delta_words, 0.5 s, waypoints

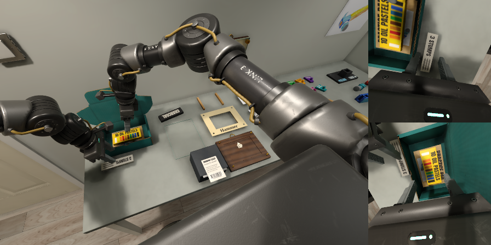R -246 533 427, -23 97 -7, -32 -1 95, 69. L -292 584 299, 25 97 8, 33 0 -94, 46. Base. Head -26 52. Camera 669, 0 78 62, 100 0 0

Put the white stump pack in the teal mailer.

R right 77 up 84 away 44 tipaway 1 tipright 5 L right 1 tipaway 0 B500500500
